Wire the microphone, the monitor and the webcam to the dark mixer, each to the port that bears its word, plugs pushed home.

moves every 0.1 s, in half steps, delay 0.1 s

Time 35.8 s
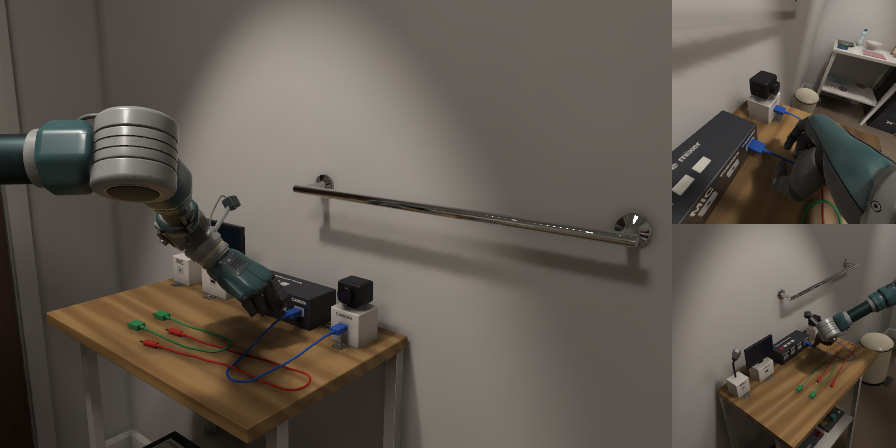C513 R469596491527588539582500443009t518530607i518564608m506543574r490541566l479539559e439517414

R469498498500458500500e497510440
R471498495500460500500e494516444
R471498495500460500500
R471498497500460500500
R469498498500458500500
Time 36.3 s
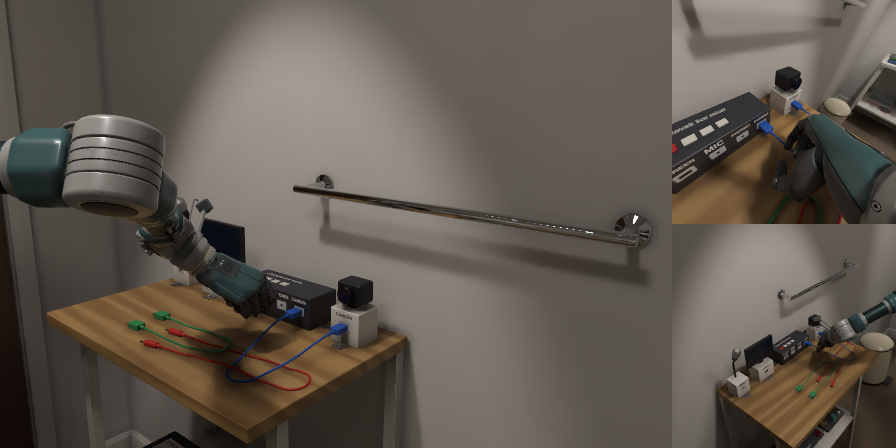C513 R462596491511588546597500477008t517531607i518564608m506543574r490540566l479539559e438519401

R467500498500458500500
R469498498500460500500
R469498498500460500500
R469498498500460500500
R469500498500460500500
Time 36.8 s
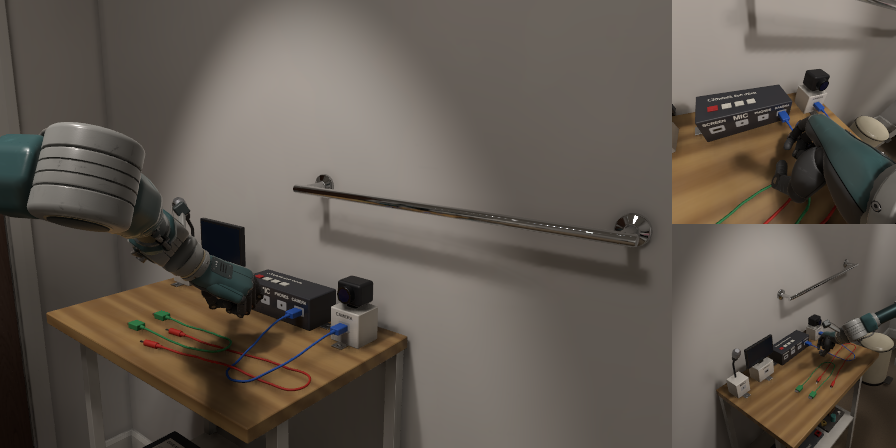C513 R453596491494588546599500513008t517531607i518564608m506543574r490540566l479539559e435521389

R467500498500460502500
R465502498500458502500
R461504497500458500500
R455510498500460500500
R443518498500462500500
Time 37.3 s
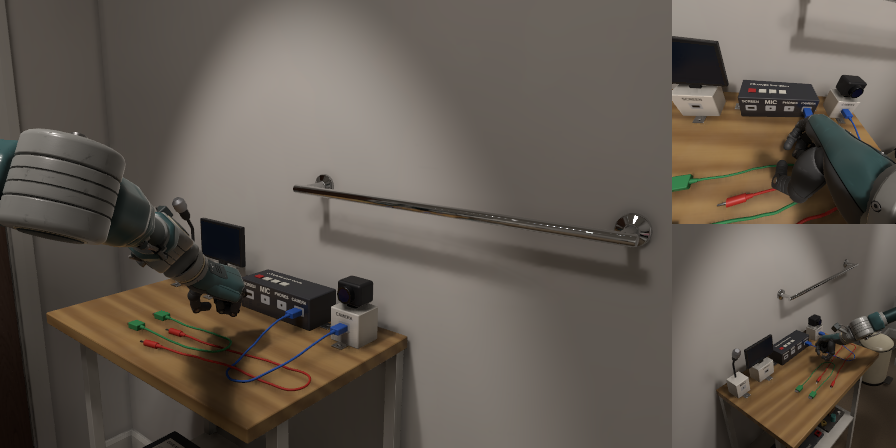C513 R445597490478588541588500548008t517531607i518564608m506543574r490540566l479539559e433522382

R436526498500466500500
R444524496500472500500
R459518497500480500500
R476510500500490500500
hold
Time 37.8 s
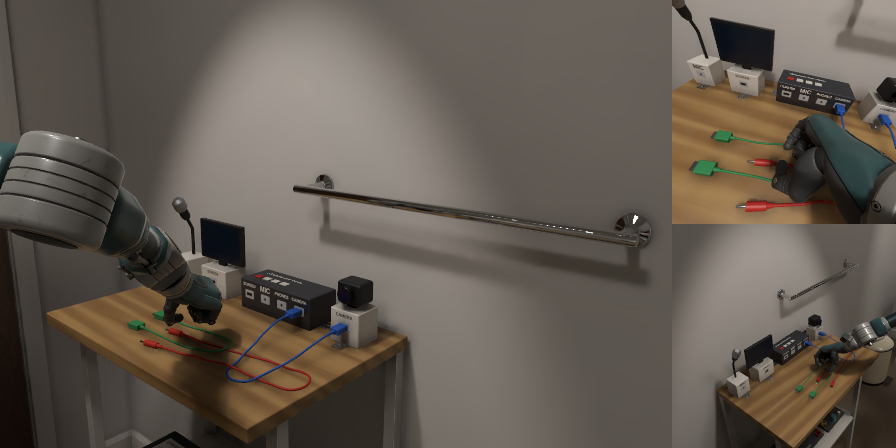C513 R431602489467588534572500570008t517531607i518564608m506543574r490540566l479539559e433523382

hold
R498498498
hold
hold
hold
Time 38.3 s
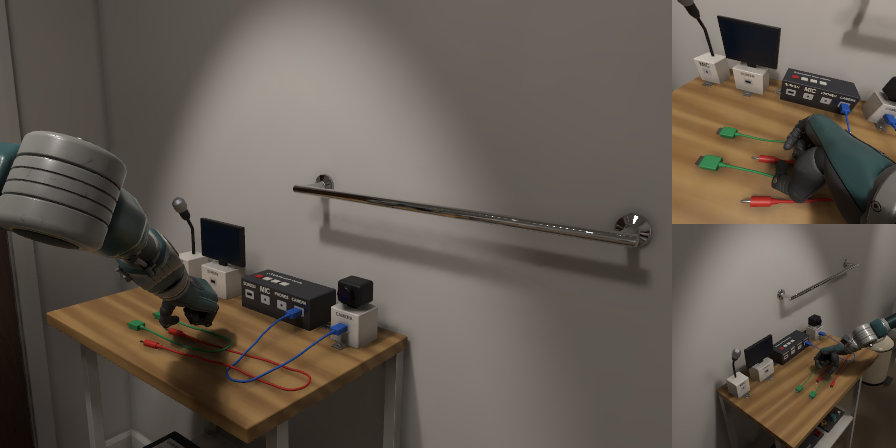C513 R430602489467588533571500571008t517531607i518564608m506543574r490540566l479539559e433523382

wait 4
R496500501
hold
hold
hold
R484512511500494500500
R472526524500490500500
R472534526500490500500
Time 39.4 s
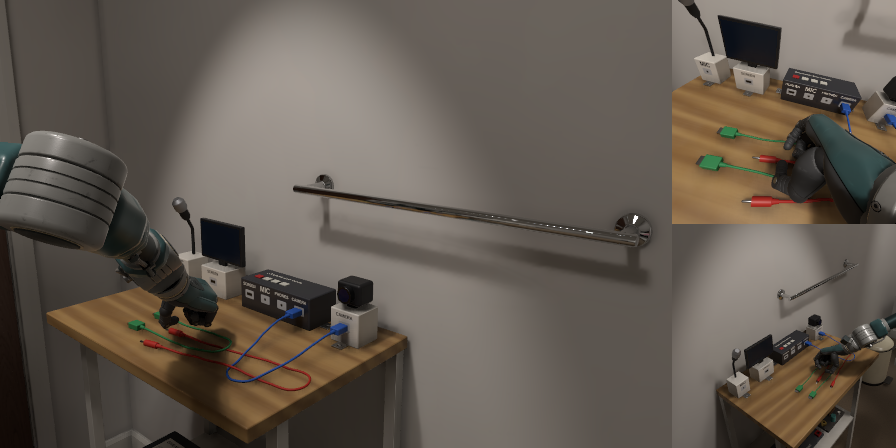C513 R429603490466588533570500572008t517531607i518564608m506543574r490540566l479539559e433523384

R481534516500494500500
R489528504e499526508
R494520501e498528498
R500512498
hold
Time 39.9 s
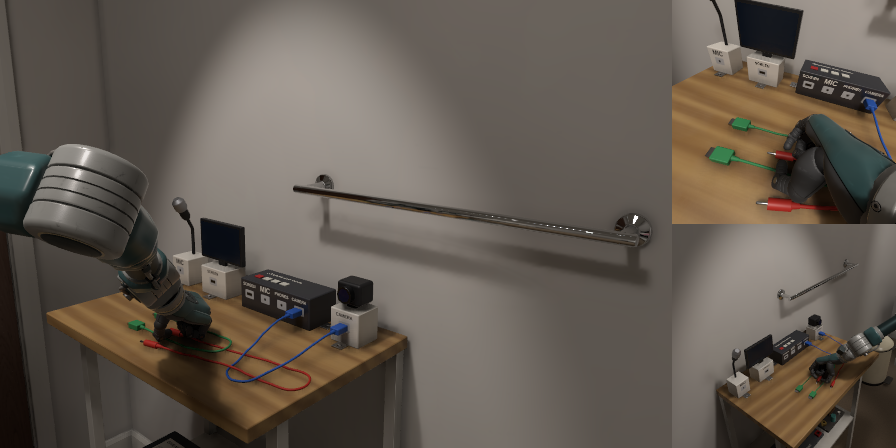C513 R425611494465588531566500575008t518531606i518564608m506543574r490540566l479539559e435527390

hold
R498502498t499501500
hold
Rt499503500i500496500
Rt500505500i501495500
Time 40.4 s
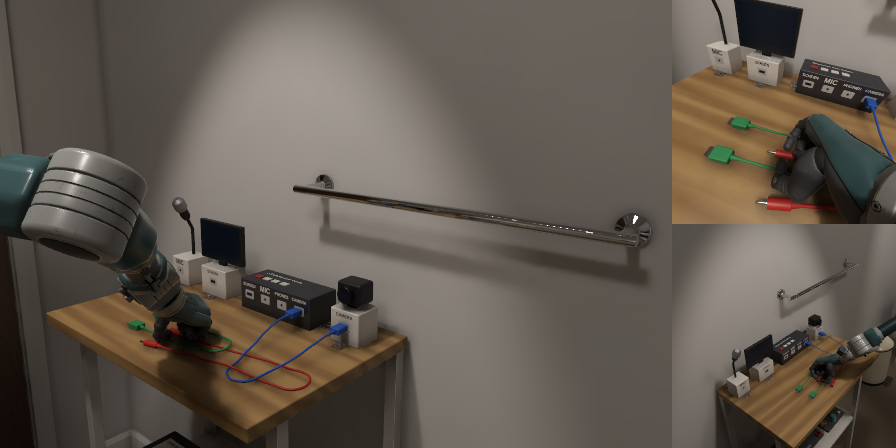C513 R425611494465588531566500575008t518531606i518563608m506543574r490540566l479539559e435528390

R498500500i501495500
Ri501495500
Ri500495500
Rt499500499i500497498
Rt500505497i501493496m500500498r500501498l500501498
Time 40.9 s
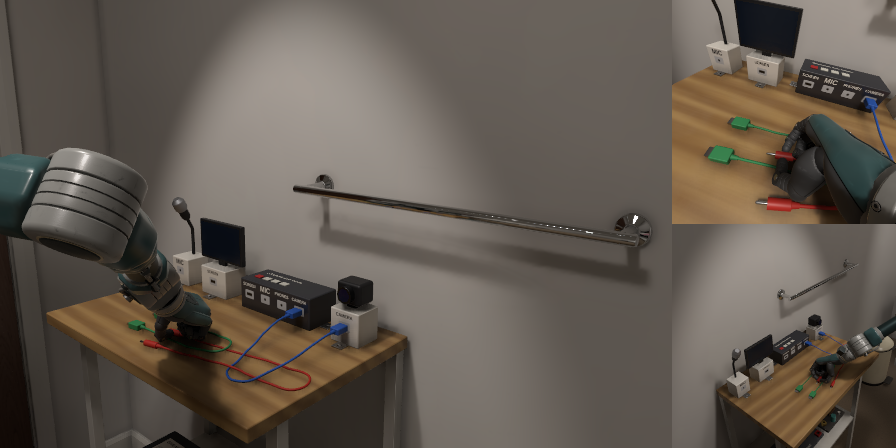C513 R425611494465588531566500575002t518534607i519558609m506543574r490540566l479539559e435528390

Rt500510495i502490494m500500497r500500497l501500497
R498500498m500500497l501501497
Rt500510495m500500497r500500497l501501498
Rt500511495i502491495m500500497r500500497l500500498
Rm500500497l500500498
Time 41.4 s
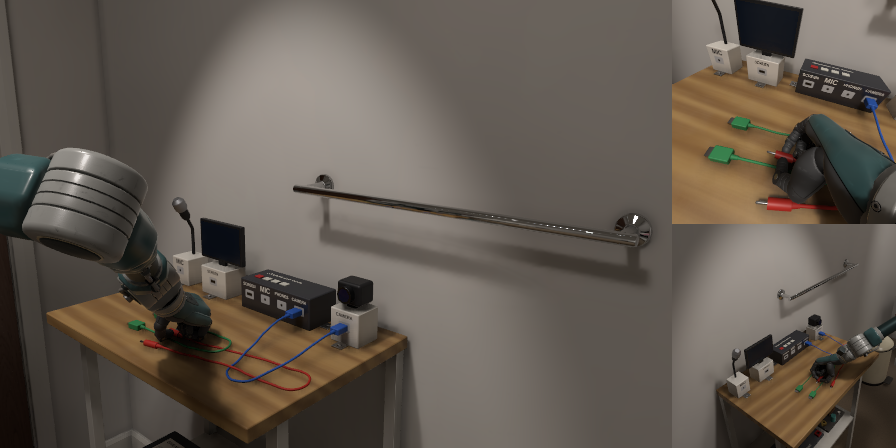C513 R425611494465588531566500575000t518534606i519556607m506543571r491540563l479540556e435528390

Rm500500497r499500497l500500498
hold
Ri501490495m500500497r500501497l500501498
hold
hold
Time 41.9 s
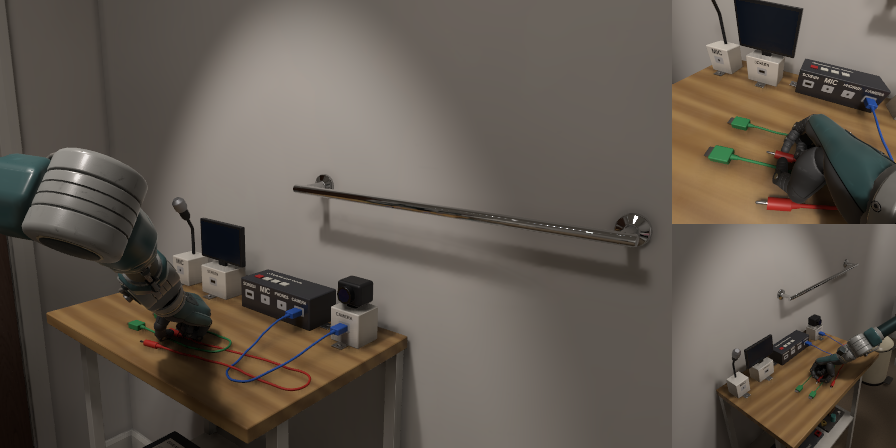C513 R425611494465588531566500575000t518534606i520556608m506544566r490540558l478541553e435528390

Rm500501498r500501499l500501498
hold
hold
R498478498500506500500m500501499r499501499
R498458498500512500500
R498444500502522500500
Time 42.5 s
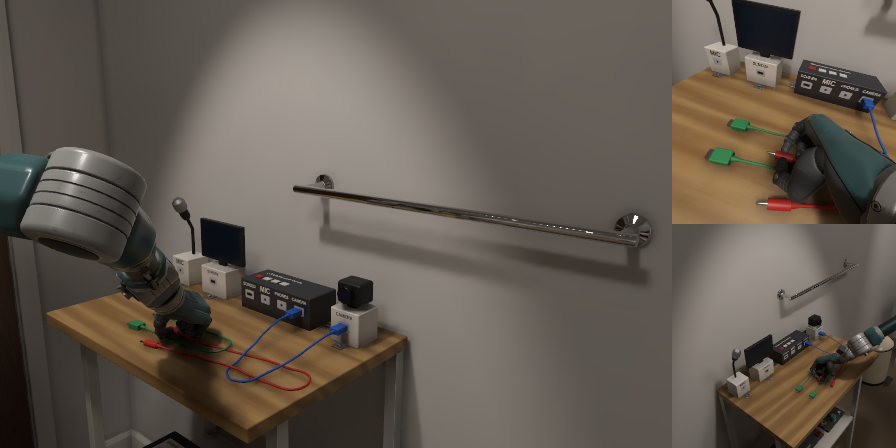C513 R425609493465588532568501573001t518534607i520555608m506545563r490542556l478542551e435527389

R500448500502532500500
R505464503500540500500
R511484504500542500500
R514496508500540500500
R514498508500540500500
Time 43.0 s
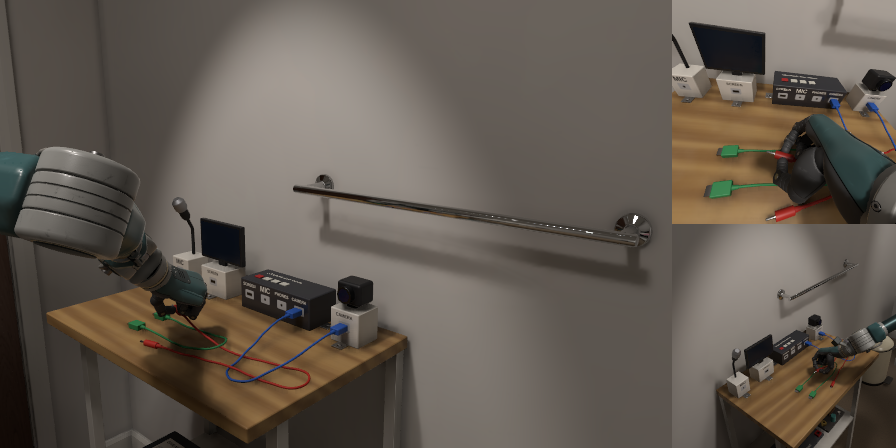C513 R428600494477588541587500549001t518534607i520555608m506545563r490542556l478542551e435527387

R511498506500540500500
R512498508500540498500
R514498508500542498500
R514498508500542500500
R514500508500540500500
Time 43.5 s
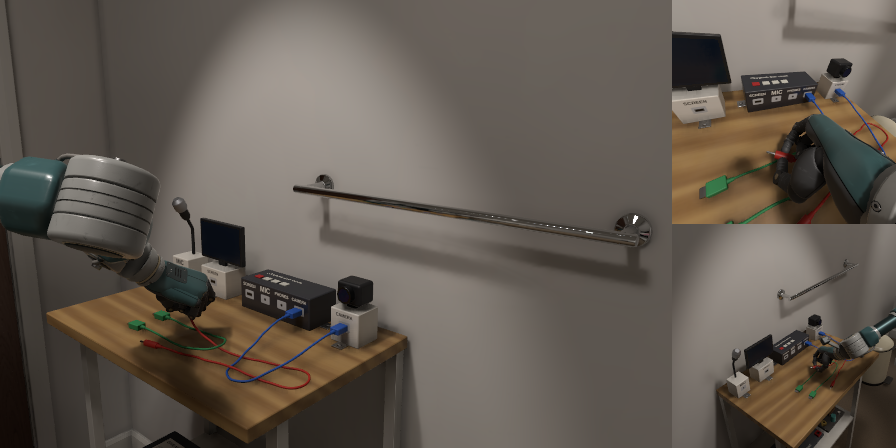C513 R432600497493588546599500515001t518534607i520555608m506545563r490542556l478542551e437529397

R514500508500540500500
R516500509500540498500e506506554
R520500510500542500500
R529498515500542500500
R536498518500540500500
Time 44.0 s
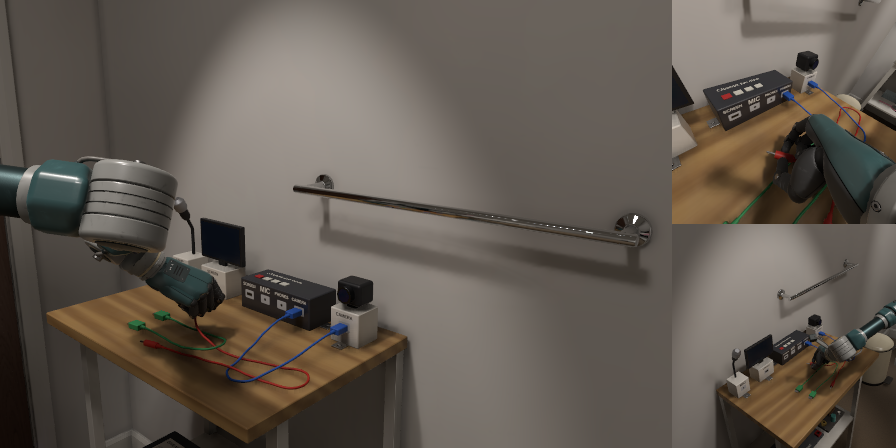C513 R438600499510588546598501478001t518534607i520555608m506545563r490542556l478542551e438532410

R543500523500540498500
R548502526500540498500
R548508528500540500500
R546514528500536500500
R537518526500528500500
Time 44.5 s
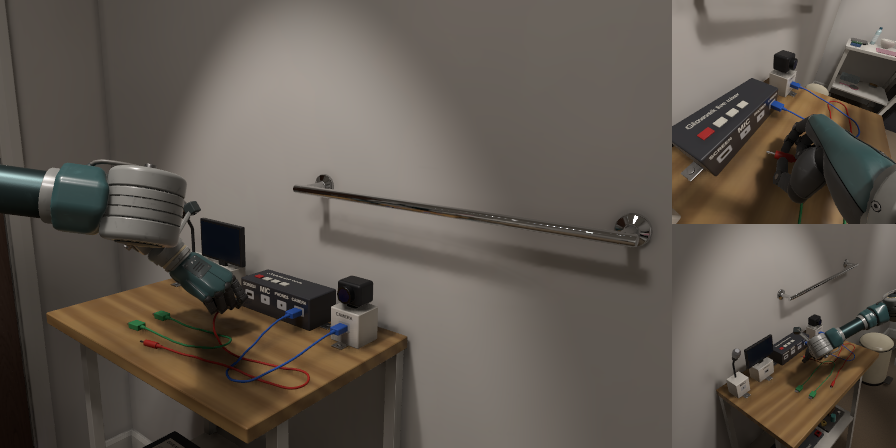C513 R451602505525588540584501446001t518534607i520555608m506545563r490542556l478542551e438535424

R526514520500520500500
R512508510500512500500
hold
hold
hold
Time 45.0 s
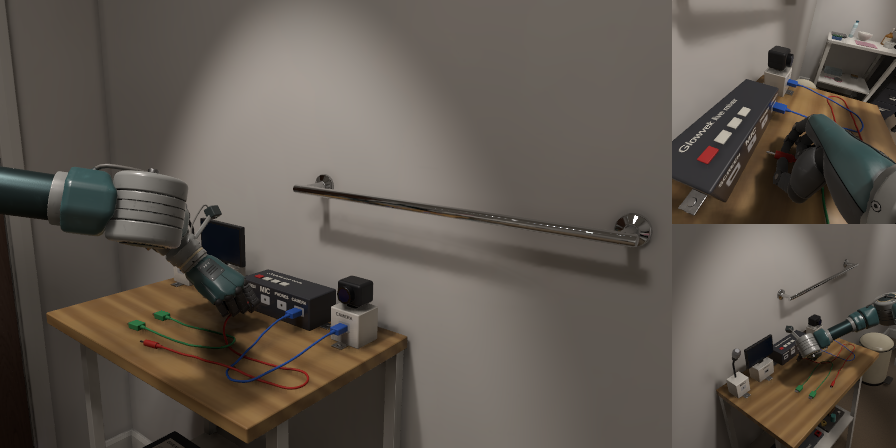C513 R456604509530588536576501435001t518534607i520555608m506545563r490542556l478542551e436537432

hold
R498498500
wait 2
R505498507498506500500
R513496514496514503500
R515496517496516503500
R513496514496512503500
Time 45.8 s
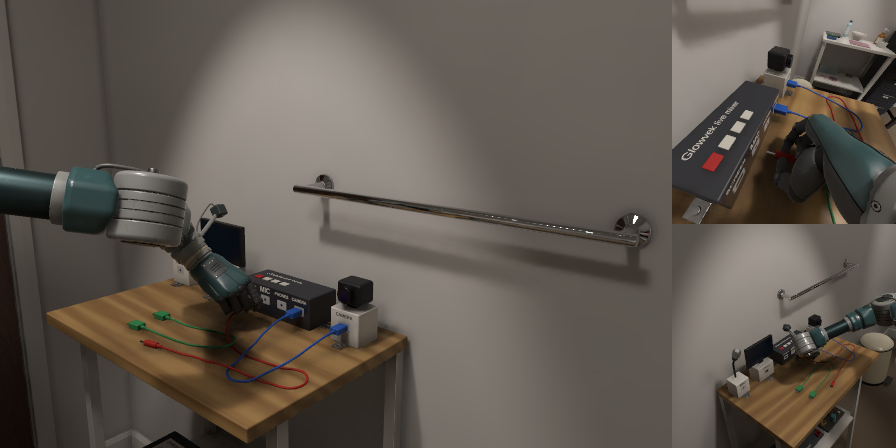C513 R458604510531589533572500431001t518534607i520555608m506545563r490542556l478542551e435537434

R510498510
R508496511
R506498511
R506498511
hold
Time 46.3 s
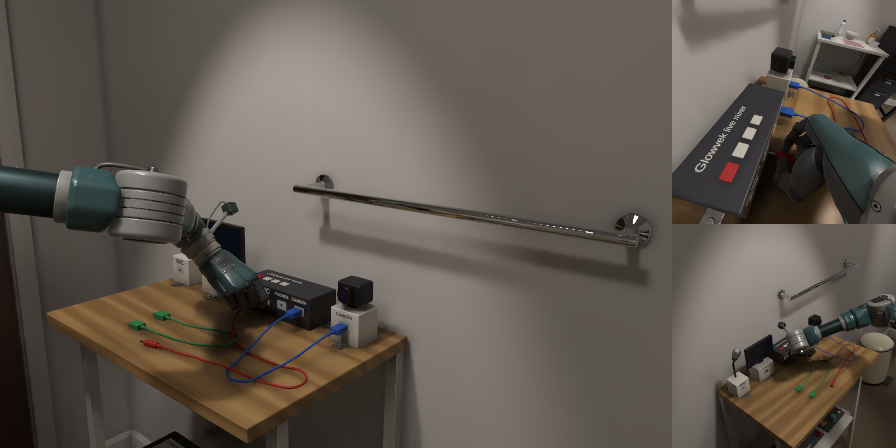C513 R461604513531590530570500428001t518534607i520555608m506545563r490542556l478542551e434538439

hold
R498496500500502498500
hold
hold
R498498500
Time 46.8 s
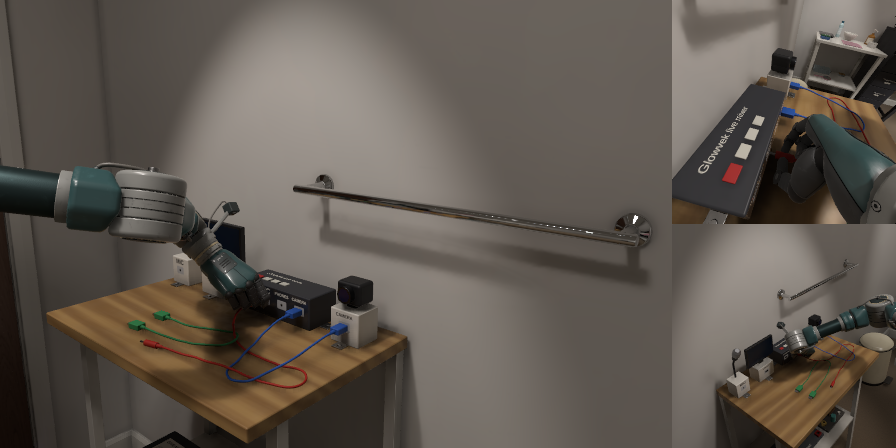C513 R462604514532590530569499428001t517535607i520556608m506545563r490542556l478542551e434538440

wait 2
Rt502513493i502487492r500501500
Rt503520488i503481487m500499501l500500501
R501498504t503523485i504479484
R503498507i505479484
R506498511500502500500m500501499l501500500
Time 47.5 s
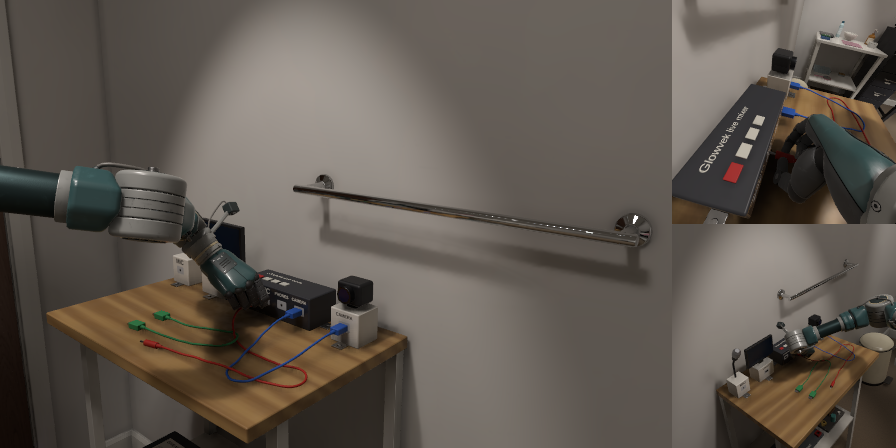C513 R462604514532590530569499428000t517535607i519555608m506545563r490543556l478542551e433538440

R506498513
R503498507500502500500
R503496506
hold
hold
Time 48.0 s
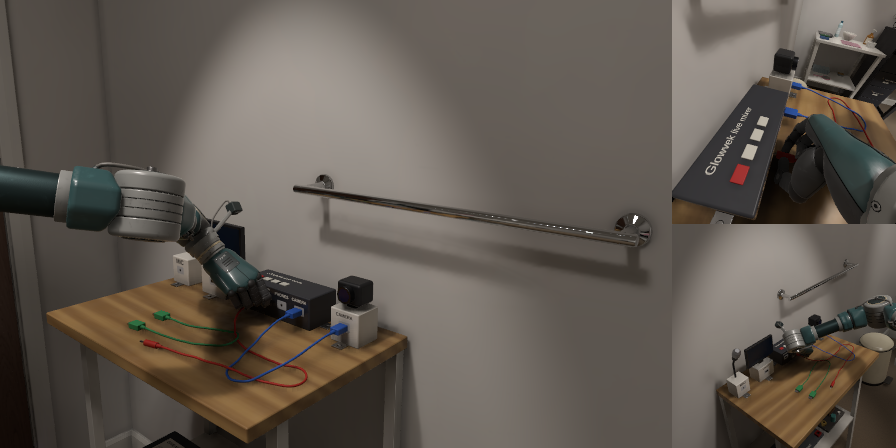C513 R463604515532590529568499427000t516535606i519556609m506545562r490543556l478542551e433538442

hold
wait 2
R500498502t503515491i503485490
R500498500t501504498i501496498
Rt500499500i500501500
Rt500498500
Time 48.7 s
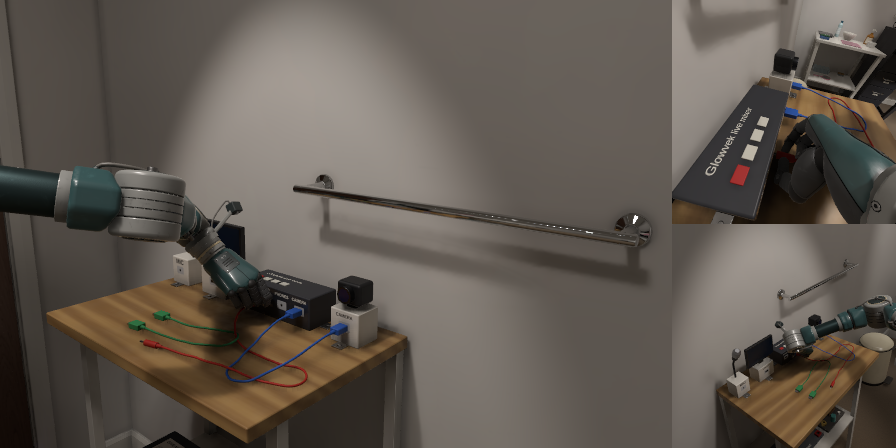C513 R463604515532590529568499427001t516535606i519556609m506545562r490543556l478542551e433538442

Rt500498500i499502500
R494498499500498500500t500497500i499502500
R486500488502492498500t500495500i499507499m500499503r500499502l500499501
R480502477504488497500t501497500i499507499m500498507r500500504l500500503
R478504471503486495500t501500500m500498507r500499504l500499504
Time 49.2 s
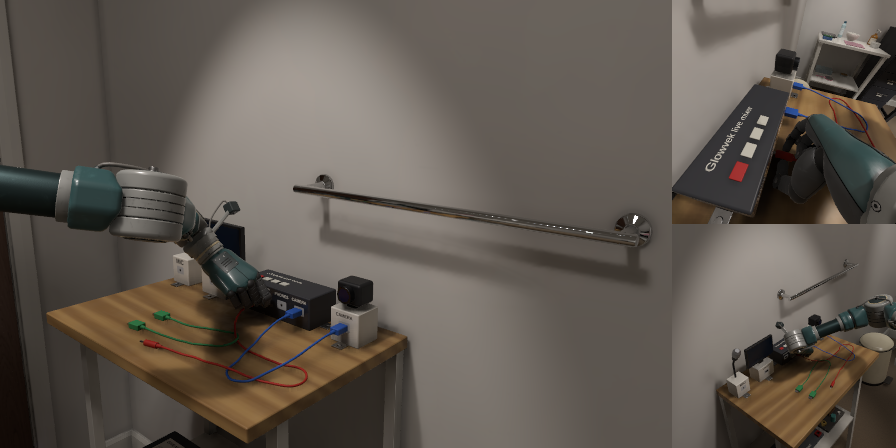C513 R461604515532589531571500429008t516530606i518562608m506545564r490542557l478541552e433538441

R479502475504486497500t501501500i500501500m500499507
R485502484502490498500i500499500m500500505r500497504l501498505
Ri500498500r500498504l501498503
Rm500500502r500499504l501499503
Rr500500502l500500502
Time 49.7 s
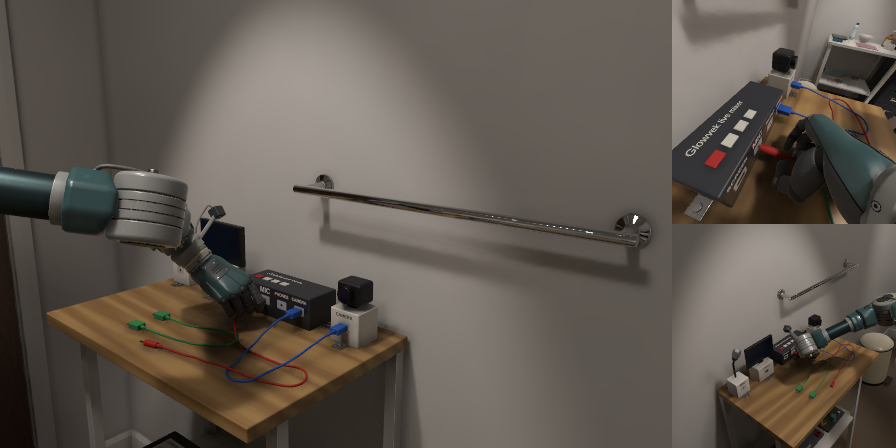C513 R458605511531588536576499435008t517530606i518564608m506543573r490540564l479539558e435537433

Rt500502500i500497500r500500502
R496498501t500504500i500495500
Rt500504500
Rt500503500i500495500
R498498500t500502500i501495500
Rt500502500i501495500
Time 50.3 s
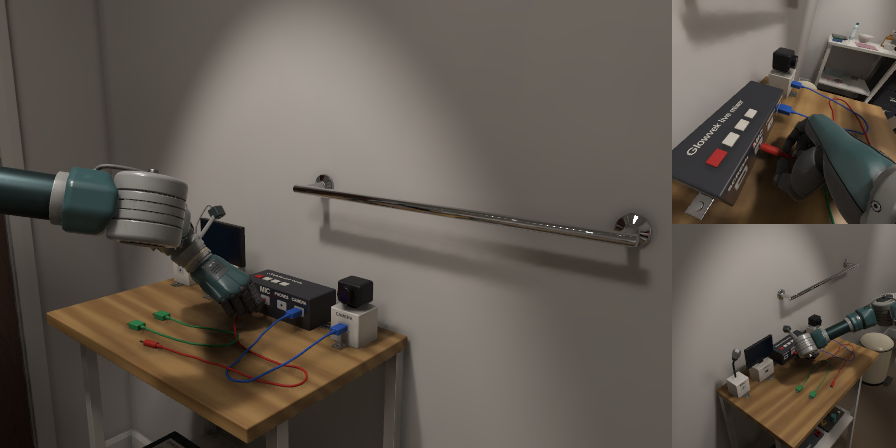C513 R458605511531588535576499435002t517534606i518559608m506543574r490540566l478539560e435538434

Rt500502500i501495500
Rt500502500i500500499
Rt500503500
Rt501508495i501490494m500500499r500500499l501500499
Rt503517489i504481488m500500497r500500497l501500497
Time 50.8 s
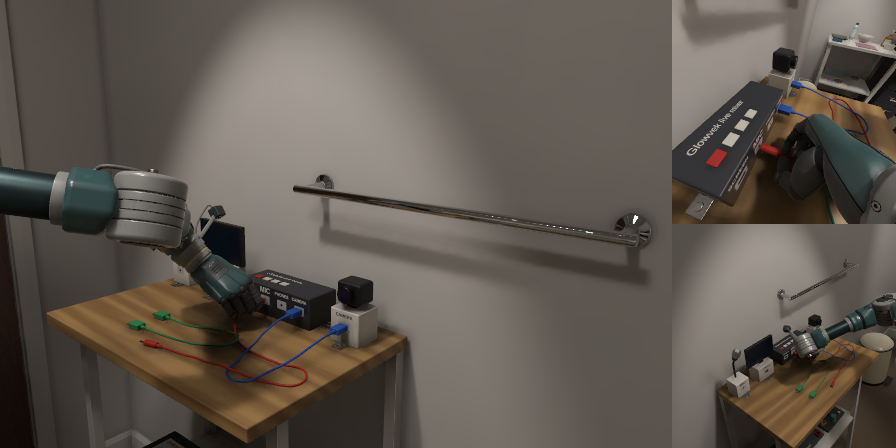C513 R458605511531588535576499435000t517537607i519556608m506543574r490540566l478539560e435538434

R501498504500502500500t504523482i506476481
R504496511500506500500i506477482m500500497r500500497
R509496517500508500500m500500497r500500497l501500498
R512494522502510500500t504522484m500500497l501500498
R515494524502510500500m500500497r500500497l500500498
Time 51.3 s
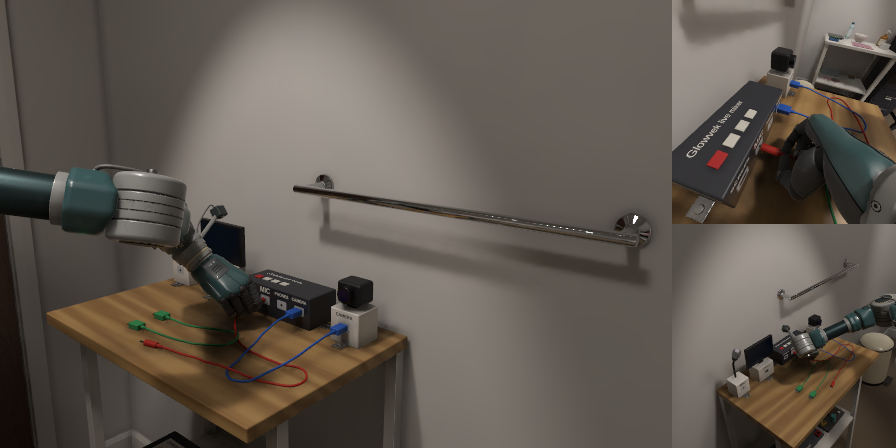C513 R459605511532589534574499433000t516540605i519553607m507543570r490540562l479539556e435538436

R513496524502510500500i506476482m500500497r500500497l500500498
R510494521502506498500
R510494521m500500497r500501498l500501498
hold
hold
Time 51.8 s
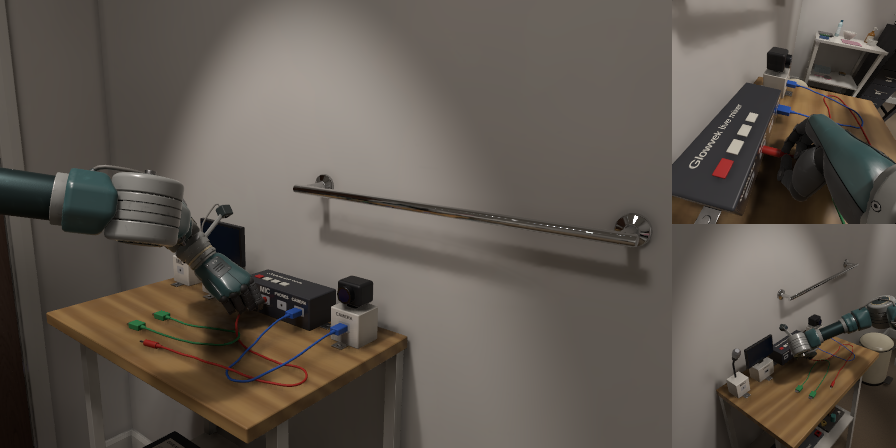C513 R460605512534588532569499427000t515540604i519554607m507543565r490540558l479540553e433539439

R506496509t506519487i505478484m500501500
R500498500500500498500t504508496i502491493m500500504r500500502l500500502
R500498500t503493501i499508499m500500509r500500506l501499506
R498494502t502487502i498514500m499500509l500499505
R493476495t502485504i498515501
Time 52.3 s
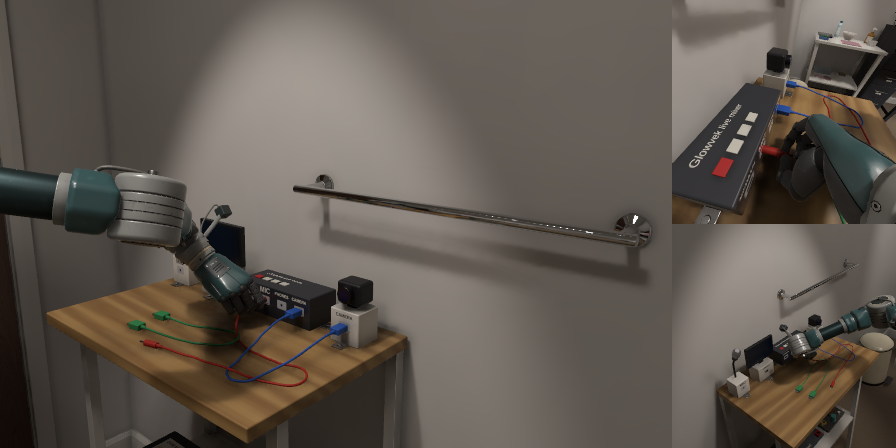C513 R460605513535588532569499428000t516538604i519557606m507543570r490540562l479540556e434539439

R483460483500498502500i498510501r500500502l500500502
R473454473502490502500t500497500i499502500m500500501r500500502
R464464472500480500500
R464480482500470500500
R470492493500464500500i500499500
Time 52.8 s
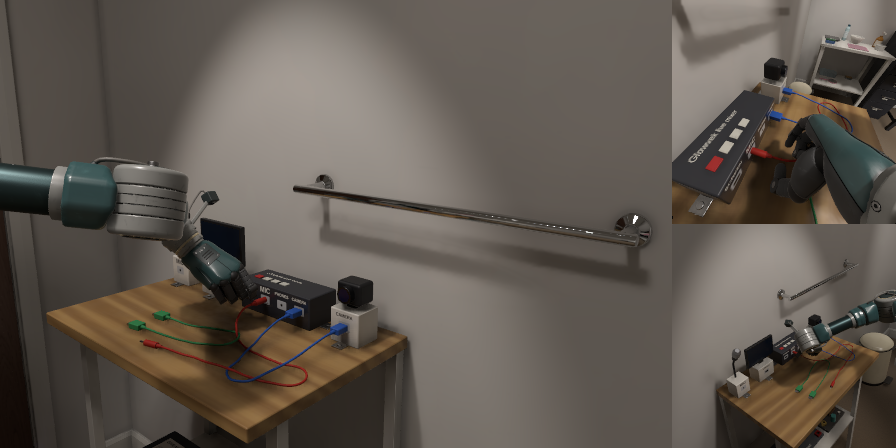C513 R454597508531588535576499435015t517526607i517568608m506543574r490540565l479539559e436535432

R473498499500462500500
R473500499500462500500
R474498501500462500500
R473498499500460500500e504486465
R473498499500460500500
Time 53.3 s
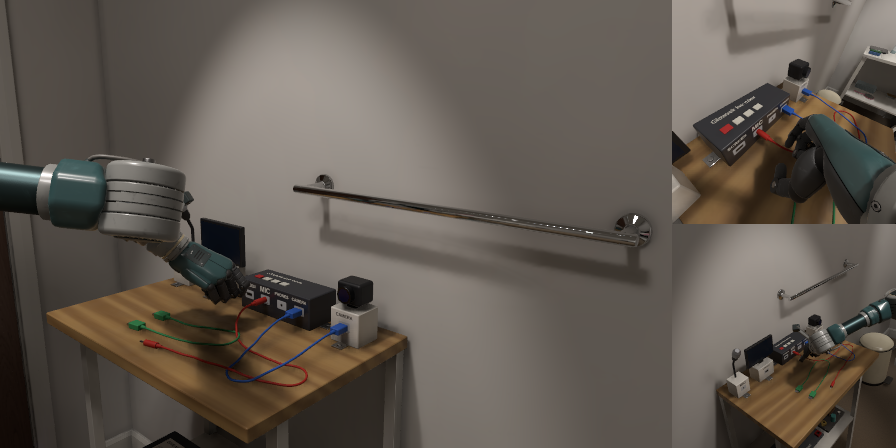C513 R447596508517588544593500463015t517526607i517568608m506543574r490540565l479539559e438533422

R473498499500462500500
R472500501500462500500
R472500501500462500500
R472500501500460500500
R474498501500460500500
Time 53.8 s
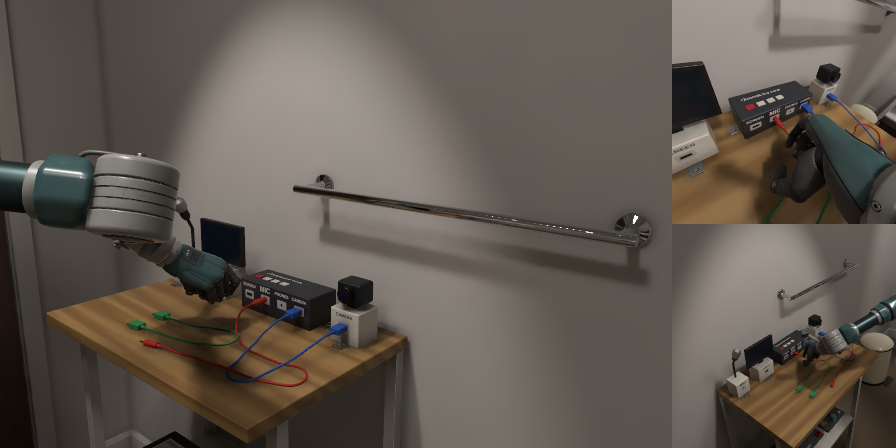C513 R440596508502588547600500497015t517526607i517568608m506543574r490540565l479539559e439530413

R474498501500462500500
R472498501500462500500
R472500501500462500500
R472500501500462500500
R464506503500460500500
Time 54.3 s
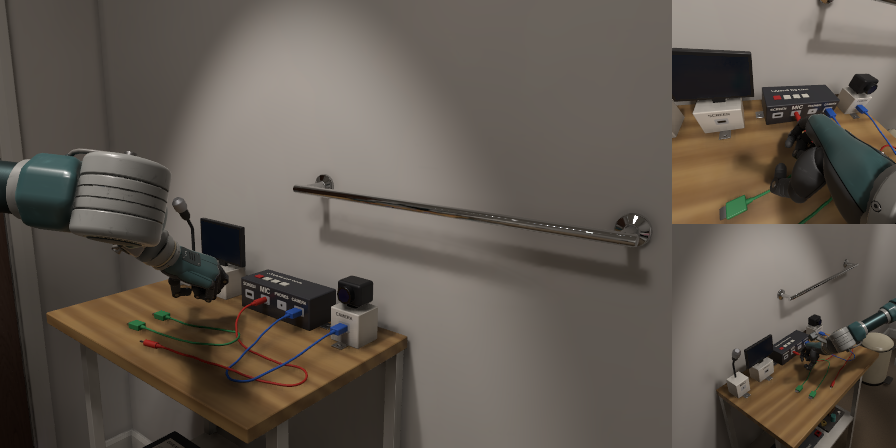C513 R433596509486588544595500531015t517526607i517568608m506543574r490540565l479539559e438529404

R458512502500460500500
R450520503500464500500
R448522504500468500500
R454522503500476500500e502498510
R466516502500482500500e501498508
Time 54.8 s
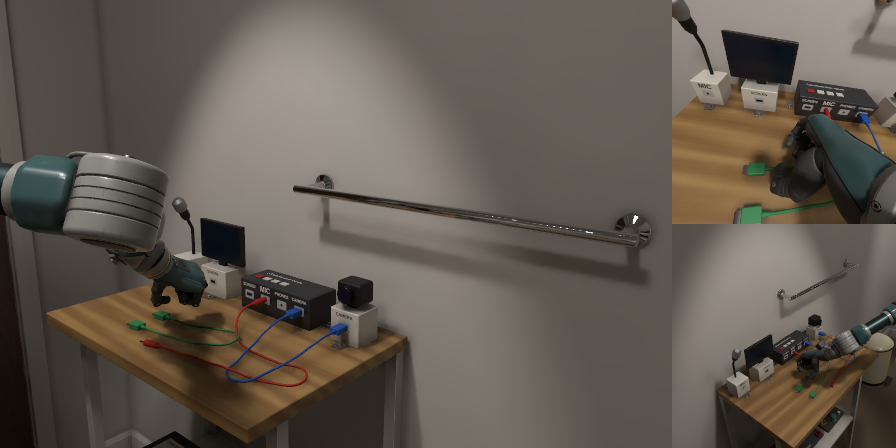C513 R421601509472589537580500560015t517526607i517568608m506543574r490540565l479539559e438529402

R482508501
hold
R498500498500500500500
hold
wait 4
R484510513500496500500
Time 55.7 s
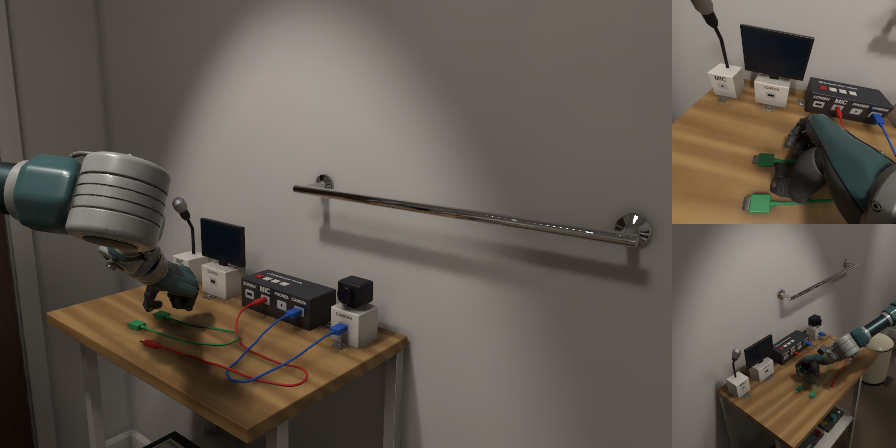C513 R418603509470588536577500564015t517526607i517568608m506543574r490540565l479539559e438529404

R472524526500494500500
R470532526500494500500
R483532515
R491528506
R496522501
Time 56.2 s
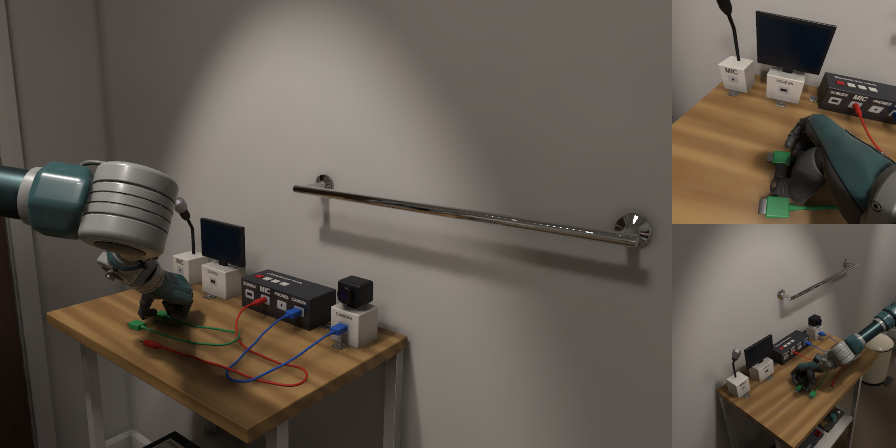C513 R413609514469589535574500567015t517526607i517568608m506543574r490540565l479539559e438533410

R498510500
hold
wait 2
Rt500505500i500495500
hold
hold
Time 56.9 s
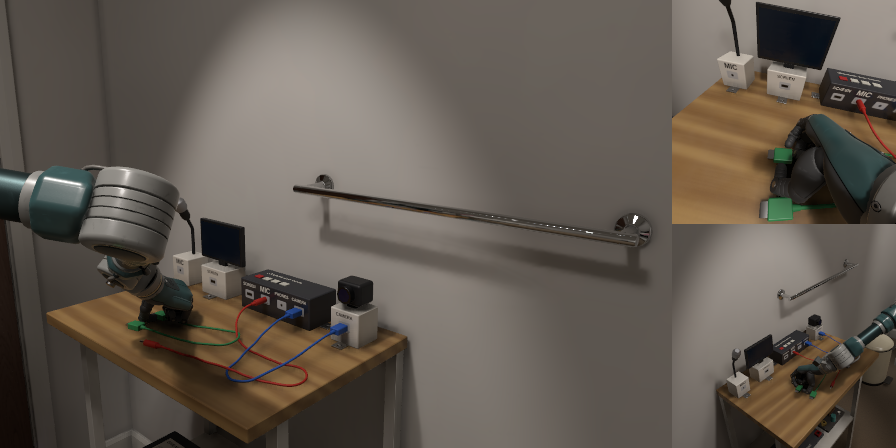C513 R413611514469588535574500567014t517527607i517567608m506543574r490540565l479539559e438535411

Ri501495500
Rt500501498i501496498
Rt501510495i502488494m500500497r500500498l500500498
Rt502519490i504481489r500500497
Rt502515493i503485492m500500497l501500497
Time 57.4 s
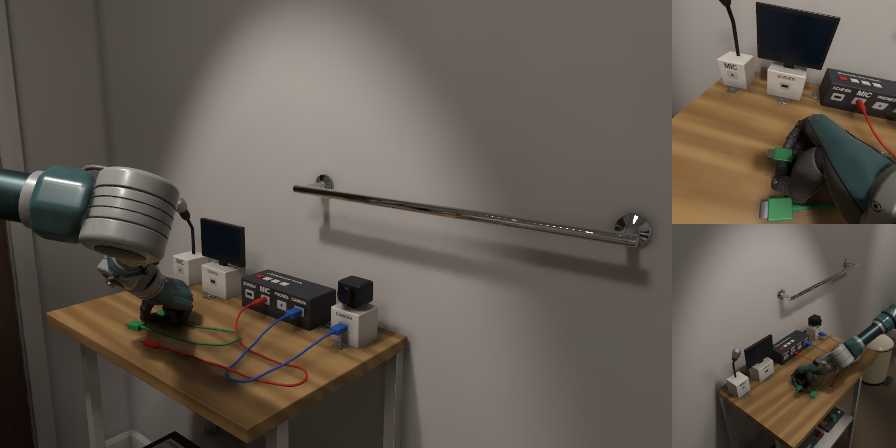C513 R413611514469588535574500567008t518530606i518562607m506543573r490540565l479539559e438535411

Rt501511495i502489495m500500497r500500497
Rt501509496i502491496m500500497r500500497l501501498
Rt500509496m500500497l500500498
Rm500500497r500500497l500500498
hold
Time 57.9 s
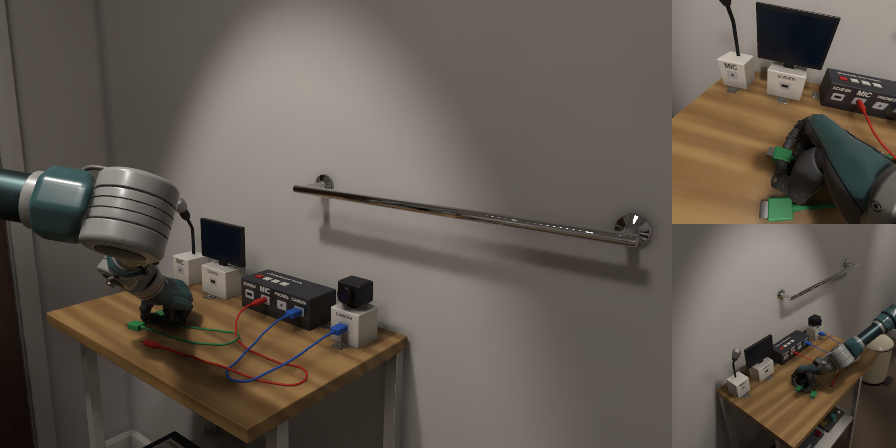C513 R413611514469588535574500567007t518531607i519562608m506543568r491540561l479540555e438535411

Ri501490495m500500497r500501497l500501498
hold
R498486498500502500500
R498464498500508500500m500501498r499501499l500501498
R498448498500518500500
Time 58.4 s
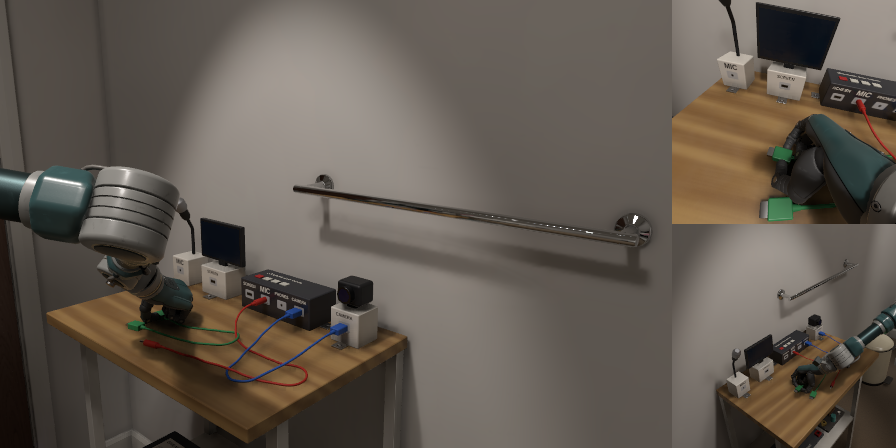C513 R413611514469588535575500567007t518531607i518562608m506543565r491541557l479541552e438534411

R500446498500528500500
R504458499500534500500m500501499r500501499
R508478499500538500500e502498520
R512492500500538500500t500509495r500501499
R516496499502538500500
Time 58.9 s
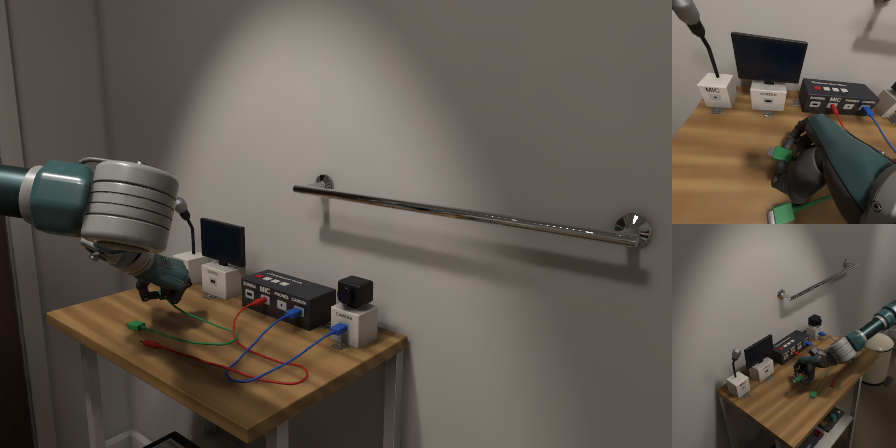C513 R415600514478588541589500547008t518531607i518562608m506545563r490542556l478542551e438532412

R516498499500538500500
R516500497500538498500
R514500499500538498500
R516500499500538500500
R516498499500540500500
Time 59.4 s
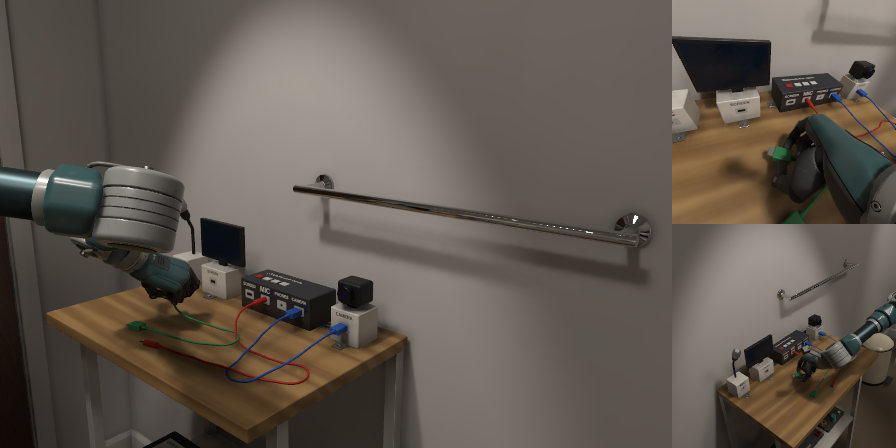C513 R420600514493588546599500514008t518531607i518562608m506545562r490543556l478542551e438535420

R516498499500540500500
R518500499500538500500
R522500500500538500500
R531498500500538498500
R537498501500538498500
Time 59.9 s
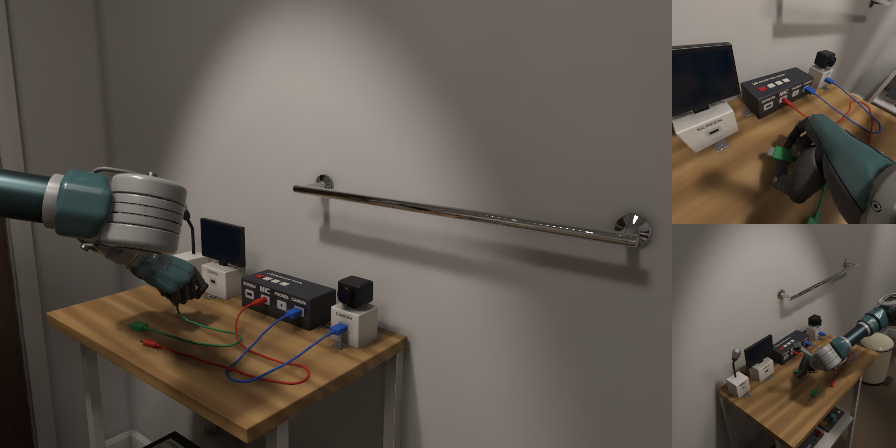C513 R426600514509588546598500480008t518531607i518562608m506545562r490543556l478542551e436538428

R545500502500538500500
R551502501500538500500e494500523
R556506506500538500500
R555512512500536500500
R548516516500528500500
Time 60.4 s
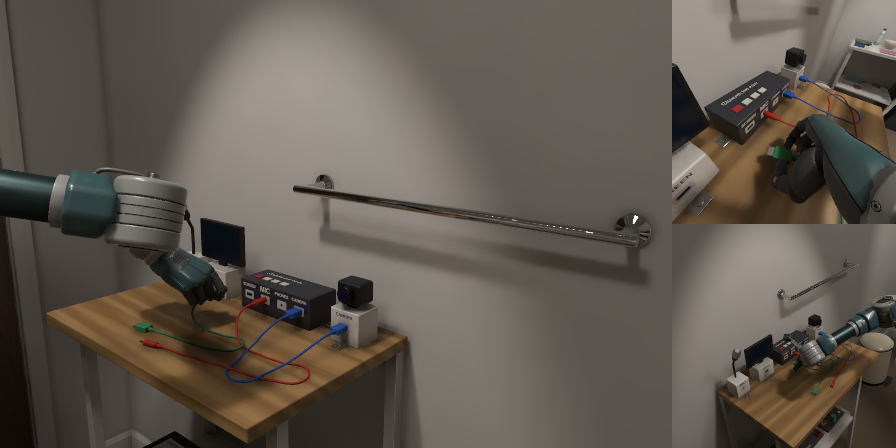C513 R439601514524588540585500448008t518531607i518562608m506545562r490543556l478542551e435539435

R535516514500520498500
R518510509500512498500
hold
R498498500
hold
